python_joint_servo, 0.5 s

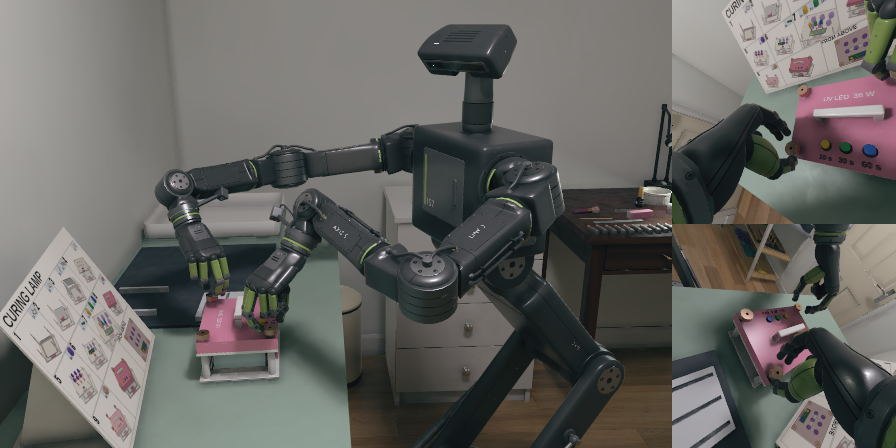R joints 84 18 -78 42 115 -88 -85, 580 -108 122, 0 0 -100, -31 95 0, 32, tips 15 23 124, 24 70 125, 6 71 125, -10 40 66, -21 39 59. L joints 72 26 -74 107 39 -103 87, 513 84 121, 0 0 -100, -95 -31 -1, 32, tips 15 -23 124, 23 -70 125, 6 -71 125, -10 -40 66, -21 -39 60. Torso joints 384. Base. Camera 782 1142 661, -34 -89 -31, -93 36 -2
right.servo_j([1.458, 0.320, -1.361, 0.738, 2.014, -1.543, -1.479])
right.gripper.move(0.032)
right.move_thumb(0.015, 0.023, 0.124)
right.move_index(0.024, 0.070, 0.125)
right.move_middle(0.006, 0.071, 0.125)
right.move_ring(-0.010, 0.040, 0.066)
right.move_little(-0.021, 0.039, 0.059)
left.servo_j([1.263, 0.452, -1.285, 1.863, 0.672, -1.800, 1.512])
left.gripper.move(0.032)
left.move_thumb(0.015, -0.023, 0.124)
left.move_index(0.023, -0.070, 0.125)
left.move_middle(0.006, -0.071, 0.125)
left.move_ring(-0.010, -0.040, 0.066)
left.move_little(-0.021, -0.039, 0.060)
torso.move(0.384)
base.move(0.000, 0.000, 0.000)

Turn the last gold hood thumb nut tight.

right.servo_j([1.438, 0.308, -1.359, 0.713, 2.004, -1.537, -1.508])
right.gripper.move(0.021)
right.move_thumb(0.015, 0.027, 0.124)
right.move_index(0.024, 0.063, 0.125)
right.move_middle(0.006, 0.065, 0.125)
right.move_ring(-0.010, 0.041, 0.066)
left.servo_j([1.239, 0.455, -1.298, 1.863, 0.648, -1.781, 1.521])
left.gripper.move(0.023)
left.move_thumb(0.015, -0.028, 0.124)
left.move_index(0.024, -0.065, 0.125)
left.move_middle(0.006, -0.065, 0.125)
